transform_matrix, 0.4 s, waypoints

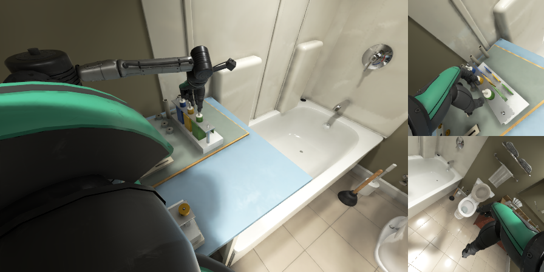R 423 -420 512, 0 0 -100, 100 0 0, 96, tips 15 -12 123, 21 106 124, 4 106 125, -13 107 122, -28 104 102. L 396 504 206, 0 0 -100, -30 -95 0, 33, tips 15 -23 125, 24 -71 125, 6 -71 125, -10 -40 66, -22 -39 60. Base. Head 50 42. Camera 68 64 558, 46 57 -69, 76 -65 -2
right matrix: -0.001 1.000 -0.003 0.423 1.000 0.001 0.000 -0.420 0.000 -0.003 -1.000 0.512; gripper: 0.096; thumb: 0.015 -0.012 0.123; index: 0.021 0.106 0.124; middle: 0.004 0.106 0.125; ring: -0.013 0.107 0.122; little: -0.028 0.104 0.102
left matrix: 0.953 -0.303 0.005 0.396 -0.303 -0.953 -0.002 0.504 0.005 0.001 -1.000 0.206; gripper: 0.033; thumb: 0.015 -0.023 0.125; index: 0.024 -0.071 0.125; middle: 0.006 -0.071 0.125; ring: -0.010 -0.040 0.066; little: -0.022 -0.039 0.060
base: 0.000 0.000 0.000
head: 0.866 0.735

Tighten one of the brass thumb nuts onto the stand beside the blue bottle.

right matrix: -0.001 1.000 -0.002 0.423 1.000 0.001 0.001 -0.420 0.001 -0.002 -1.000 0.512
left matrix: 1.000 -0.011 -0.003 0.335 -0.011 -1.000 -0.002 0.527 -0.003 0.002 -1.000 0.226; gripper: 0.034; thumb: 0.015 -0.022 0.125; little: -0.021 -0.039 0.060
head: 0.864 0.733
